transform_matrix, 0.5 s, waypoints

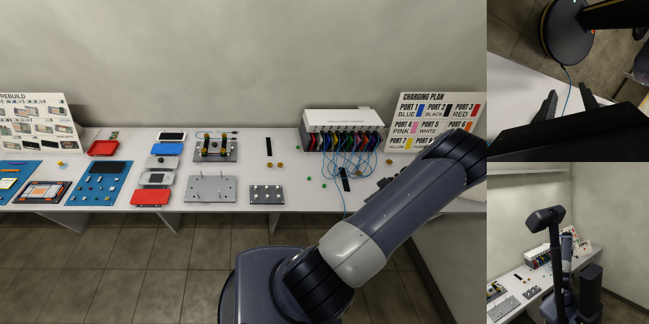R 343 -346 848, -21 53 -82, -72 48 50, 44. Base. Head 0 52. Camera 16 151 1541, 61 0 -79, 0 -100 0
matrix: -0.658 -0.722 -0.213 0.343 -0.697 0.478 0.535 -0.346 -0.284 0.501 -0.818 0.848; gripper: 0.044
base: 0.000 0.000 0.000
head: 0.000 0.909

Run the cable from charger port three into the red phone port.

matrix: -0.820 -0.497 0.285 0.291 -0.170 0.686 0.708 -0.338 -0.547 0.531 -0.647 0.764
head: -0.003 0.906
